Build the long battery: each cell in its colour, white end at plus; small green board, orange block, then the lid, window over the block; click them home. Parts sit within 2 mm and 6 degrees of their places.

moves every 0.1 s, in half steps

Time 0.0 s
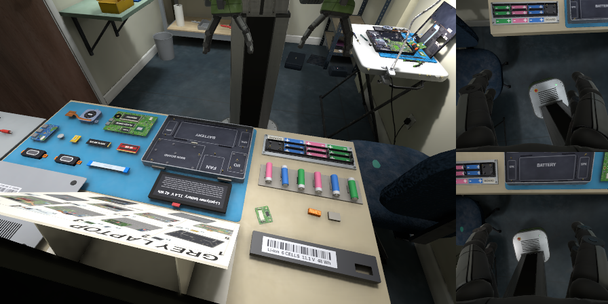C550 R499575427505596473401509515126t518426647i518574647m482574647r482426647e484555508 L577575430486592465404496528126t518574647i518426647m482426647r482574647e585555519

Lt500499500i500501500m500501500r500499500
R502500486 L496500498500504500500t500494500i500506500m500506500r500494500
R506498464 L490500496502512500500t500488500i500512500m500512500r500488500
R495500440500506500500 L484500492502522500500t500489500i500512500m500512500r500488500
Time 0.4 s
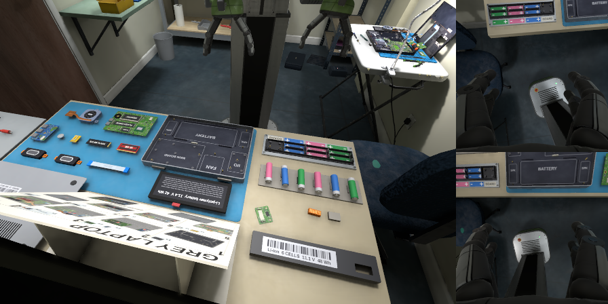C550 R499575422505596474402509515126t518426647i518574647m482574647r482426647e485555504 L576575429484593466406496534114t518565647i518435647m482435647r482565647e585555518

R477500420500514500500 L478502488504530498500t500491500i500511500m500511500r500489500
R449500419500520500500 L472502486504534498500t500494500i500511500m500511500r500489500
R423498431498528500500 L470504486502536500500t500495500i500511500m500511500r500489500
R407498449498532500500 L470506490502536502500t500495500i500511500m500511500r500489500
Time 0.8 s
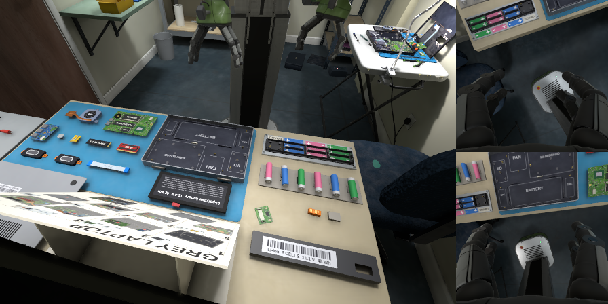C550 R487575406500596474406509532126t518426647i518574647m482574647r482426647e487555490 L570576426477594474418495556092t518556647i518448647m482448647r482552647e586554511

R398498465498532500500 L470506492502536502500t500493500i500511500m500511500r500489500
R394498477498532502500 L470506494502536502500t500492500i500511500m500511500r500489500
R392498487498534502500 L470508494502536502500t500491500i500512500m500512500r500488500
R390498499500534502500 L470508494500536502500t500491500i500512500m500512500r500488500e500504472
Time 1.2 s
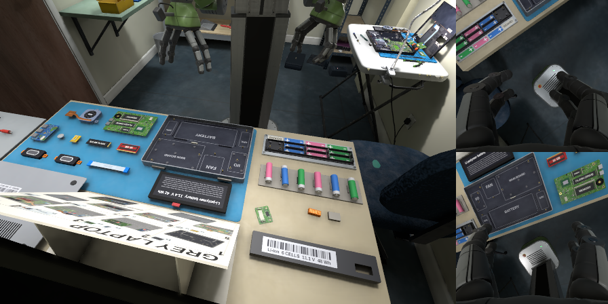C550 R464575401494596474416509553126t518426647i518574647m482574647r482426647e484554482 L563578425470594482436494576069t518547647i518461647m482461647r482539647e586554505

R390500509500532502500 L470512494500536504500t500491500i500512500m500512500r500488500e500506472
R392500519500532502500 L472514494500536504500t500492500i500512500m500512500r500488500e500506474
R394498529500532502500 L470514496500536504500t500490500i500513500m500513500r500487500e500504474
R398498539500532502500 L470514498500536506500t500488500i500506500m500506500r500494500e498506476
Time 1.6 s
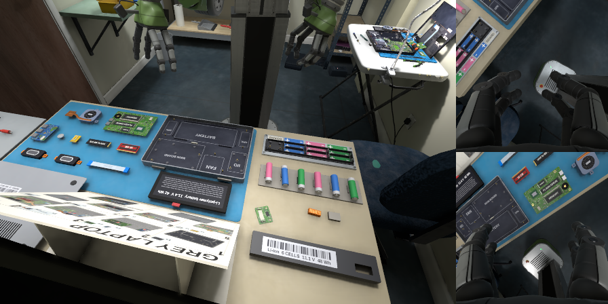C550 R440575405488596476430509571126t518426647i518574647m482574647r482426647e479554479 L556581424463593492459492591044t518535647i518476647m482476647r482524647e586555499

R403500547500532502500 L470516498498536506500t500488500i500506500m500506500r500494500e498508476
R407498555500532502500e490500502 L472518500498534506500t500487500e498510478
R411498561500532502500e482500508 L470520500498534508500t500494498i500511497m500511497r500489497e498504488
R415498567500532502500 L470522500498536510500t500483493i500528488m500528488r500472488
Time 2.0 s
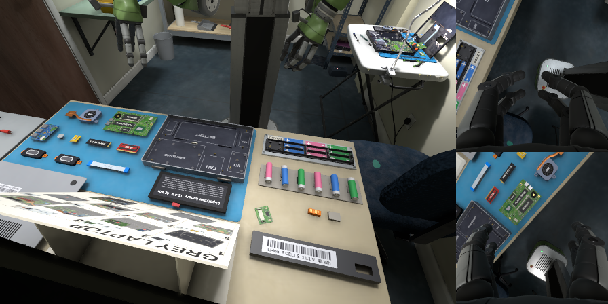C550 R420575417483596479449509586126t518426647i518574647m482574647r482426647e475554480 L549585424458591501485491598022t518522646i518484646m482484646r482516646e585556495

R423498571500530502500 L472524500498536510500t500497499i500503499m500503499r500497499
R439500561500524502500 L472524500496534510500t500501502i500491503m500491503r500509503
R459498546500518502500 L470526502496534510500t500506504i500484506
R478498528502512500500 L470528504496534512500
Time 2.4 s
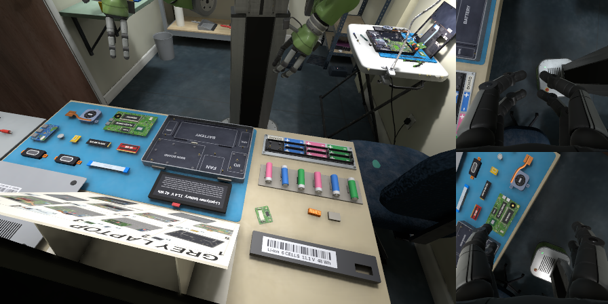C550 R409575428480596482463510592126t518426647i518574647m482574647r482426647e472554482 L543590424453588510508493599021t518520646i518483646m482483646r482517646e584558490

R492498512 L472530504496534512500
R500498504500500502500 L472530504496532512500m500499500r500501500
R502498500 L474530504496530512500
L480526504496526512500
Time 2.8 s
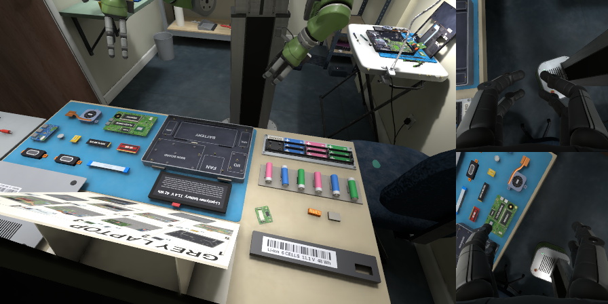C550 R408575429479596483464509593126t518426647i518574647m482574647r482426647e472554482 L536597425449583521535498594024t518520647i518480647m482480647r482520647e583560486

L484518504498518508500
R502498504 L492510504498510504500
L498502504498504502500
hold
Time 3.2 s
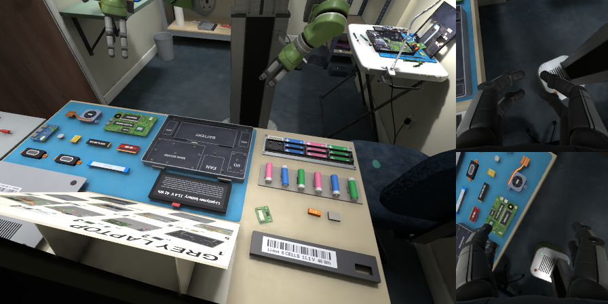C550 R408575429479596483464509593126t518426647i518574647m482574647r482426647e472554482 L534599425448582524542500591024t518520647i518480647m482480647r482520647e583561484

hold
hold
L502500500
hold
hold
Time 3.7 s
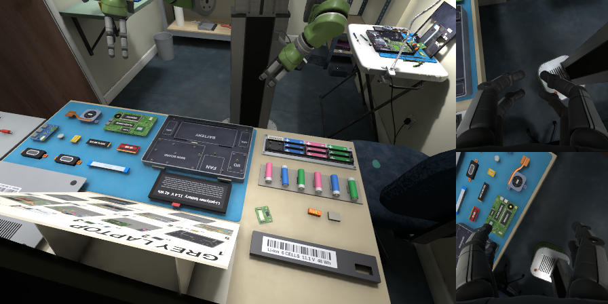C550 R408575429479596483464509593126t518426647i518574647m482574647r482426647e472554482 L535599425448582524541500591024t518520647i518480647m482480647r482520647e583561484

R502496504
hold
hold
hold
hold
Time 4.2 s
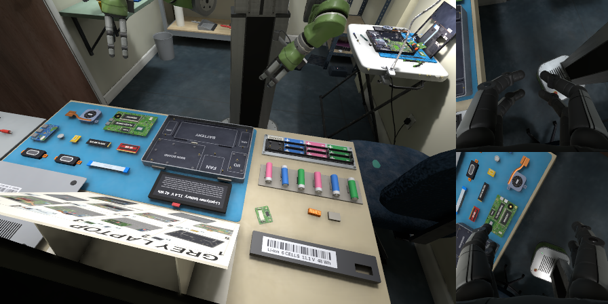C550 R408575429479596483464509593126t518426647i518574647m482574647r482426647e472554482 L535599425448582524541500591024t518520647i518480647m482480647r482520647e583561484

B506501503
B514502507
B524503511
B533503515
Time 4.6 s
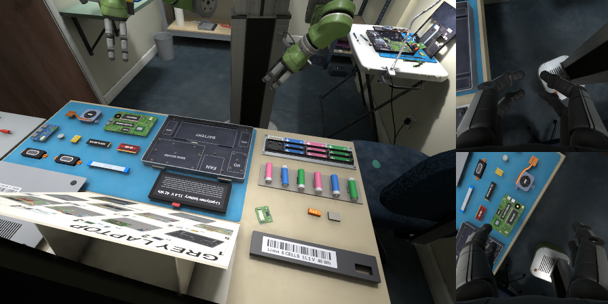C550 R411575421480596482462510592126t518426647i518574647m482574647r482426647e473554476 L537599419448582522539501592024t518520647i518480647m482480647r482520647e584562480

B541504520
B547506523
B552507525
B555507526
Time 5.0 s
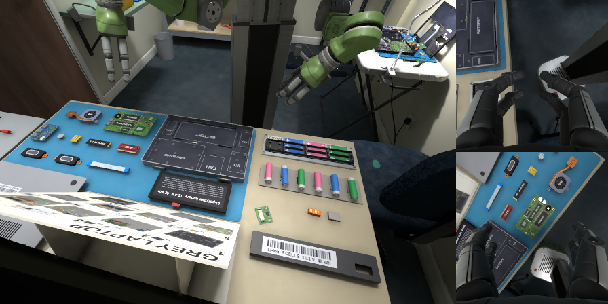C550 R421575390481596481456509589126t518426647i518574647m482574647r482426647e479554452 L547599397446582519533500595024t518520647i518480647m482480647r482520647e589562463

B556507527
B555507527
B554507526
B550507524
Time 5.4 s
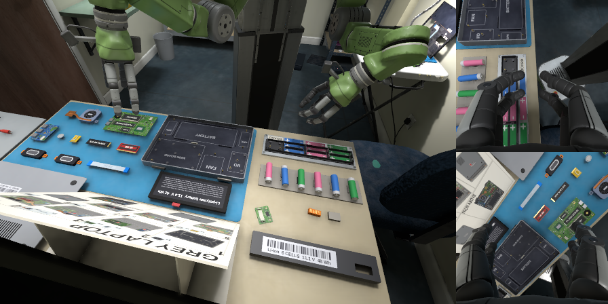C550 R435575357482596480449509585126t518426647i518574647m482574647r482426647e488554424 L561599375445582514525500597024t518520647i518480647m482480647r482520647e597561444

B545506522
B539504519
B531503515
B522503510
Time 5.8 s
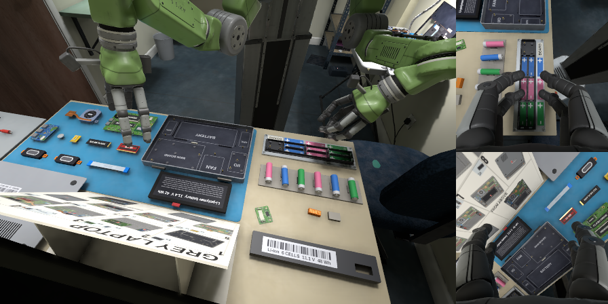C550 R446575336483596479444509583126t518426647i518574647m482574647r482426647e496554404 L571600361444582512520500598024t518520647i518480647m482480647r482520647e604561431

B513502506
hold
hold
hold
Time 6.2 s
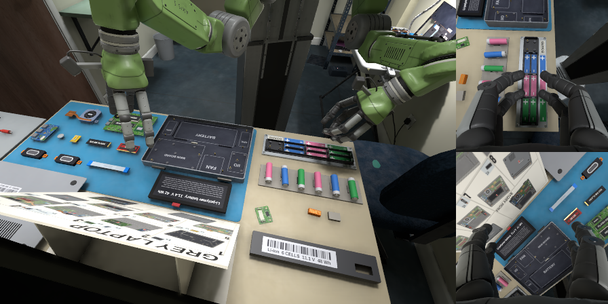C550 R447575335484596478444509582126t518426647i518574647m482574647r482426647e498554401 L572599360444582511519500598024t518520647i518480647m482480647r482520647e605562429

hold
hold
hold
hold
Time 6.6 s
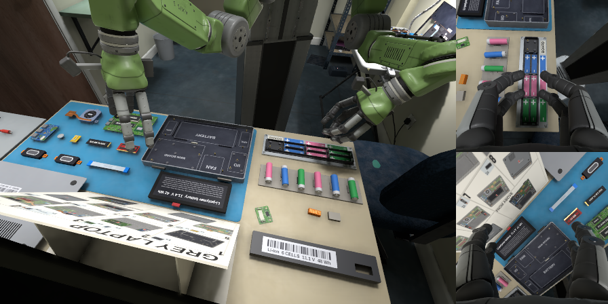C550 R447575334484596479444509582126t518426647i518574647m482574647r482426647e498554400 L572599359444582511519500598024t518520647i518480647m482480647r482520647e605561428

hold
hold
R500498504 L500498504
hold
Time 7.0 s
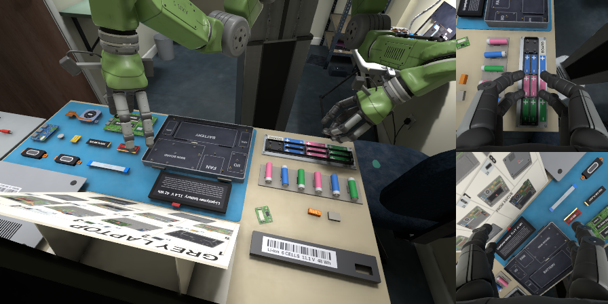C550 R447575334484596478444509582126t518426647i518574647m482574647r482426647e498554400 L572599359444582511519500598024t518520647i518480647m482480647r482520647e605561428

hold
hold
hold
L502498504
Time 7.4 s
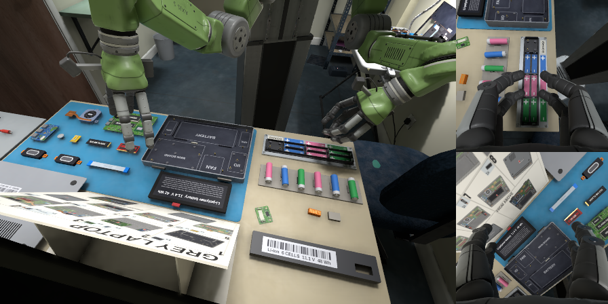C550 R447575334484596478444509582126t518426647i518574647m482574647r482426647e498554400 L572599359444582511519500598024t518520647i518480647m482480647r482520647e605561428

hold
hold
hold
hold
L502502494500488500500
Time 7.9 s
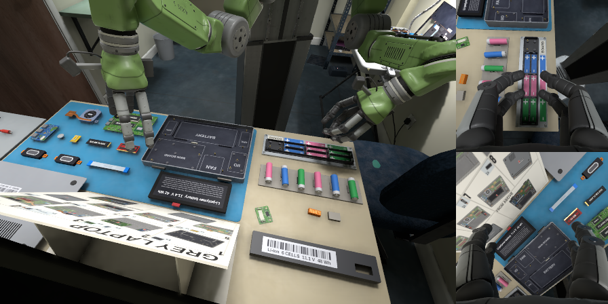C550 R447575334484596478444509582126t518426647i518574647m482574647r482426647e498554400 L572599359444582511519500598024t518520647i518480647m482480647r482520647e605561428

L504506484500472500500
L504512474500458500500
L504514466500446500500
L504514462500440500500
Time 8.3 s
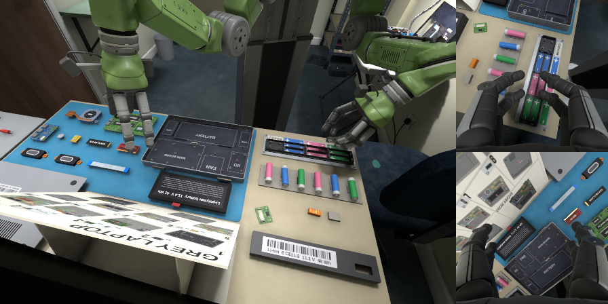C550 R447575334484596478444509582126t518426647i518574647m482574647r482426647e498554400 L572602353443582495490499600024t518520647i518480647m482480647r482520647e605564432

L504514460498438498500
L504516460498436498500
L502516460498436500500
L502514458498436500500
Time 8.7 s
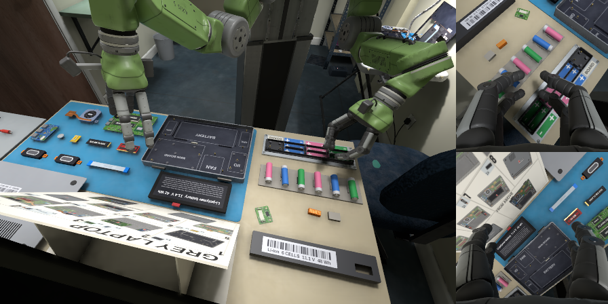C550 R447575334484596478444509582126t518426647i518574647m482574647r482426647e498554400 L573605343452583471447499585024t518520647i518480647m482480647r482520647e605566438

L502516458498436500500
L502514458498438498500
L502516460500438498500
L500514460500438500500
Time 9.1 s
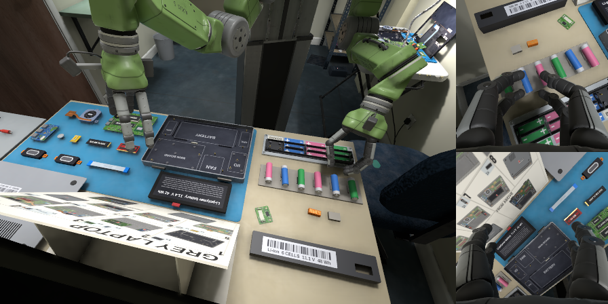C550 R447575334484596478444509582126t518426647i518574647m482574647r482426647e498554400 L574609334468583455418500557024t518520647i518480647m482480647r482520647e605567438

L500512462498442500500
L500508470498456500500
L500506482498470500500
L500504492
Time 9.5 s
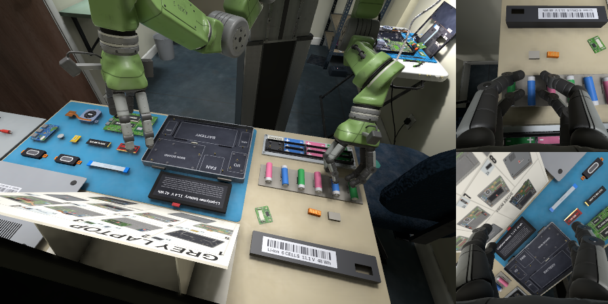C550 R447575334484596478444509582126t518426647i518574647m482574647r482426647e498554400 L574611327487583446403499524024t518520647i518480647m482480647r482520647e603567434

L500498500498496500500
hold
hold
hold
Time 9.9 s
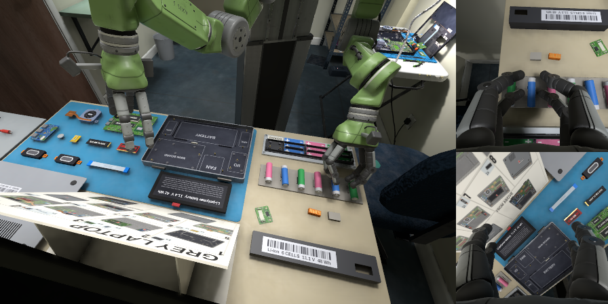C550 R447575334484596478444509582126t518426647i518574647m482574647r482426647e498554400 L574612326489583445402500520024t518520647i518480647m482480647r482520647e603567434

hold
L500518500502500500500
L500536500
L502538500
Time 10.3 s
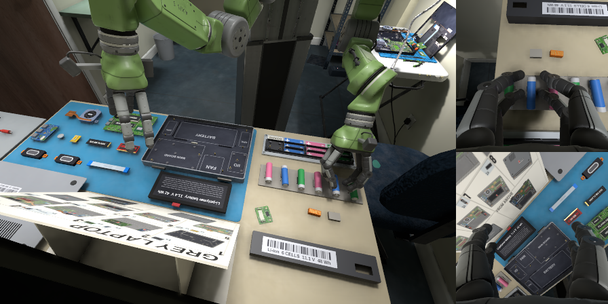C550 R447575334484596478444509582126t518426647i518574647m482574647r482426647e498554400 L574617326489583446402500520024t518520647i518480647m482480647r482520647e603567434

L502530502
L502516502
L500504502
hold
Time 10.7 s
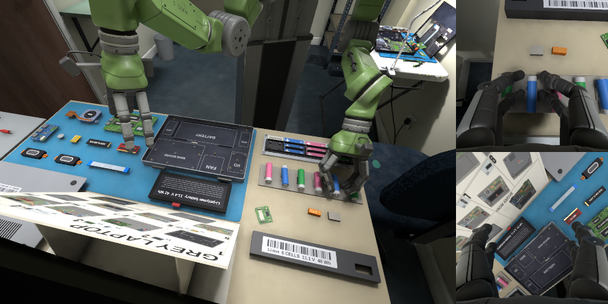C550 R447575334484596478444509582126t518426647i518574647m482574647r482426647e498554400 L574620325489583446402500520024t518520647i518480647m482480646r482520646e603568434

hold
hold
Lm500509500r500491500
hold
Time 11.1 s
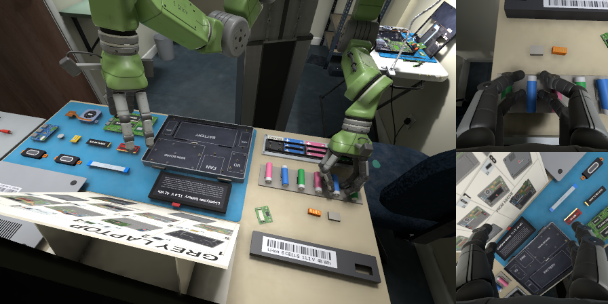C550 R447575334484596478444509582126t518426647i518574647m482574647r482426647e498554400 L574620325489583446402500520024t518520647i518480647m482483647r482516647e603568433

hold
Lm499504500
Lm499504499
Lm499503499
Lm499503499
Lm499503499
Lm499503500r499496499
Lm499503500r499496499
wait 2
L502478504
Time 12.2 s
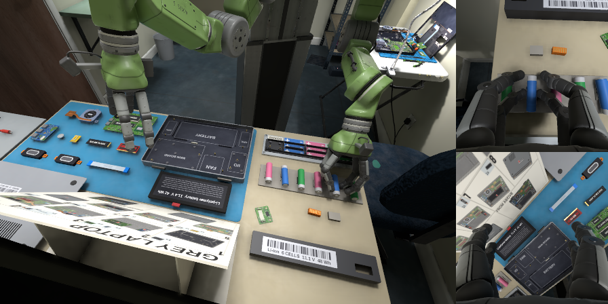C550 R447575334484596478444509582126t518426647i518574647m482574647r482426647e498554400 L574619326489583446402500520024t518520647i518480647m482484648r482515648e603568433

L498456506500504500500
L486452520500526500500
L476466538500548500500m500504499e506502522
L471482548500562500500r500495499e506504522
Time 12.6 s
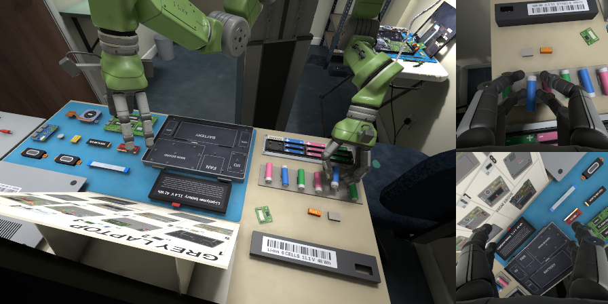C550 R447575334484596478444509582126t518426647i518574647m482574647r482426647e498554400 L571612330480583449407500537024t518520647i518480647m482484648r482514648e604567436

L469494550500566500500e504502516
L469498550500568500500e502500508
L467500548500568500500e500500498
L465498548500568502500e498498490
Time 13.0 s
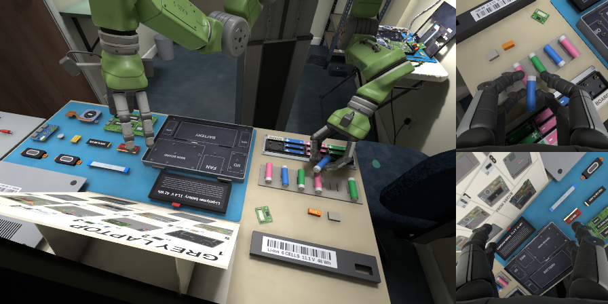C550 R447575334484596478444509582126t518426647i518574647m482574647r482426647e498554400 L563611341458584464435501576024t518520647i518480647m482484648r482514648e605567438

L467498548500568502500e498498482
L467500548500570500500e496498474
L465500550500570500500e494496468
L465498548502566500500e492494466
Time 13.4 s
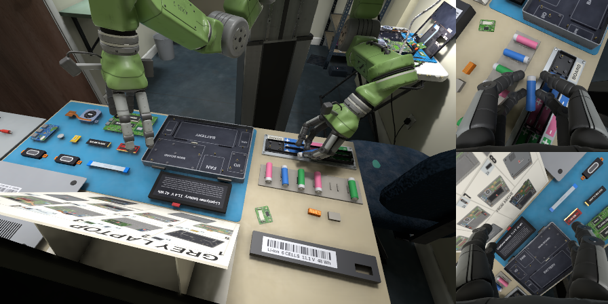C550 R447575334484596478444509582126t518426647i518574647m482574647r482426647e498554400 L555611352446583488480501598024t518520647i518480647m482484648r482514648e604567434

L467500544502562500500e492496464
L474500534500550502500
L482498524500534502500
L492498514502518500500
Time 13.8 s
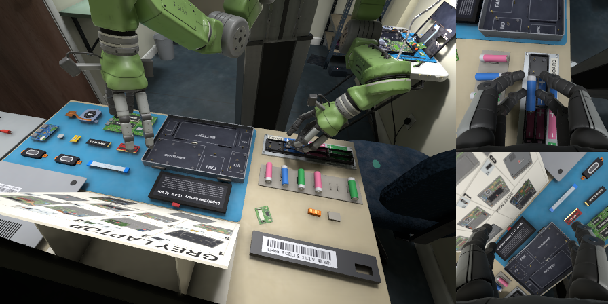C550 R447575334484596478444509582126t518426647i518574647m482574647r482426647e498554400 L550611359445583509516501599024t518520647i518480647m482484648r482514648e602566429

hold
hold
hold
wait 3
L500510502
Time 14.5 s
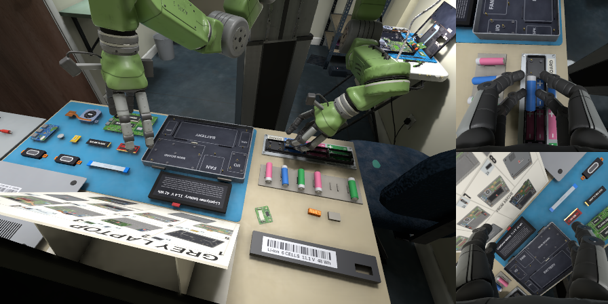C550 R447575334484596478444509582126t518426647i518574647m482574647r482426647e498554400 L549611360446583511519500598024t518520647i518480647m482484648r482514648e602566428

L500520502
L502522502498500502500
L502518502
L502512502
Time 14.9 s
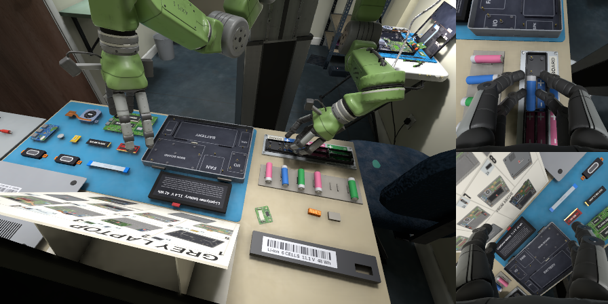C550 R447575334484596478444509582126t518426647i518574647m482574647r482426647e498554400 L549616360445583510519500598024t518520647i518480647m482484648r482514648e602567428

hold
hold
hold
Lt500503500i500497500m500491500r500509500
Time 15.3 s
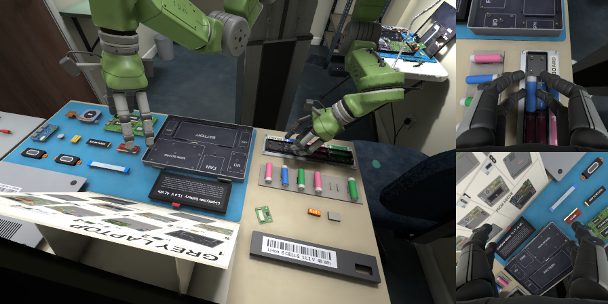C550 R447575334484596478444509582126t518426647i518574647m482574647r482426647e498554400 L549616360445583510519501598024t518520647i518480647m482484648r482514648e602567428

Lr500507499
Lm500491500r500507499
Lm500497499r500506499
Lm500500499r500503500
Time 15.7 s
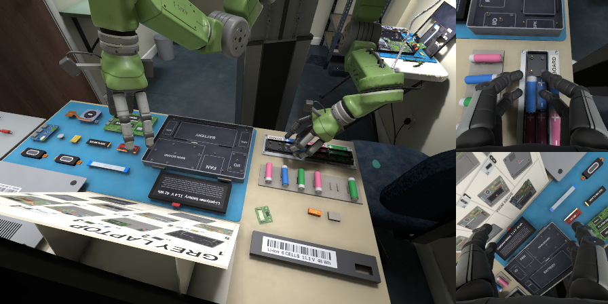C550 R447575334484596478444509582126t518426647i518574647m482574647r482426647e498554400 L549616360445583510519500598030t518523647i518477647m482476648r482522647e602567428

Lm500502499
hold
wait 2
L498480496t500505500i500495500m500495500r500505500
L492466484500498500500t500510500i500489500m500490500r500510500
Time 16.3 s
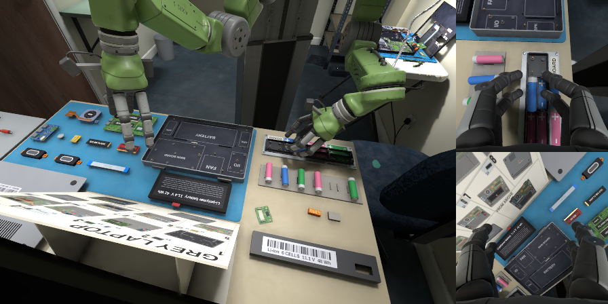C550 R447575334484596478444509582126t518426647i518574647m482574647r482426647e498554400 L549614359445583510519501598035t518526647i518475647m482475647r482525647e602567428

L480472456500494502500t500515500i500484500m500485500r500515500
L467486428500492502500t500517500i500482500m500482500r500518500
L463494416502490504500
L465494420500490504500m500492499
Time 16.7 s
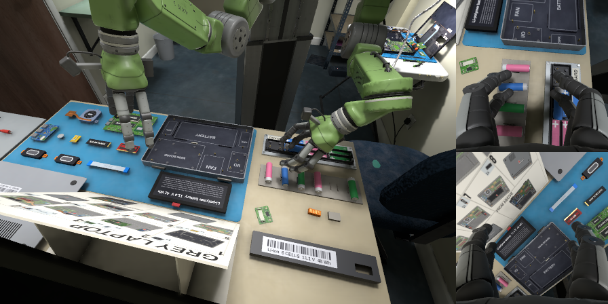C550 R447575334484596478444509582126t518426647i518574647m482574647r482426647e498554400 L542611344443581508513499599071t518544647i518457647m482457647r482543647e598564415

L473496438500492502500
L482496460498494502500
L492496482
hold
